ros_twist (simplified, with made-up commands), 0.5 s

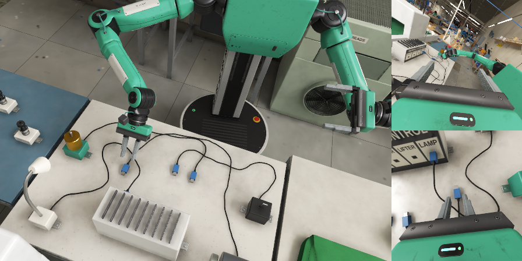R 652 -432 55, 63 -13 -77, -19 -98 0, 29. L 586 150 374, -6 -100 -8, -94 3 35, 110. Camera 1196 -248 993, -59 4 -80, -9 99 11

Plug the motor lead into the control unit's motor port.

right_twist: {linear: {x: 0.016, y: -0.004, z: -0.021}, angular: {x: 0.00, y: 0.00, z: 0.00}}
right_gripper: {position: 0.029}
left_twist: {linear: {x: 0.001, y: 0.000, z: 0.000}, angular: {x: 0.00, y: 0.00, z: 0.00}}
left_gripper: {position: 0.110}
